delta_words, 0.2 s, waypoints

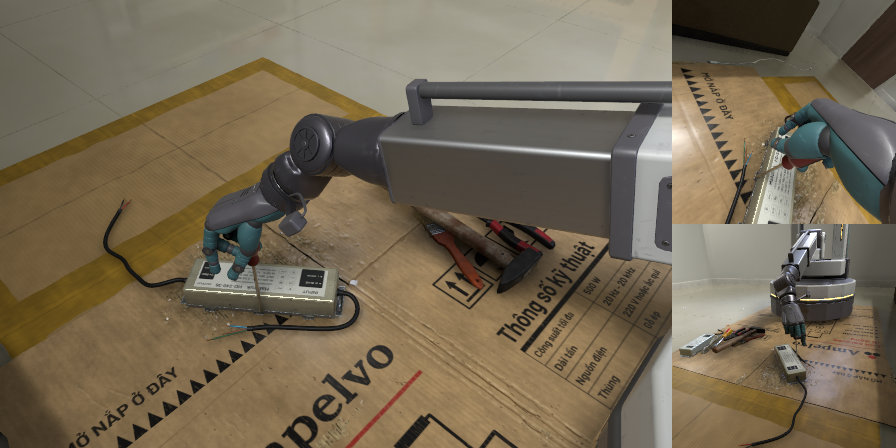R -136 538 490, -8 99 -10, -97 -5 23, 0, tips 24 51 123, 21 77 123, 5 45 100, -10 28 93, -17 31 59. Camera 655, 0 68 73, 100 0 0

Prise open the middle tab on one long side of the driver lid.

R down 2 away 1 cw 5t488510495i500500500m500494494r502499497l500500500
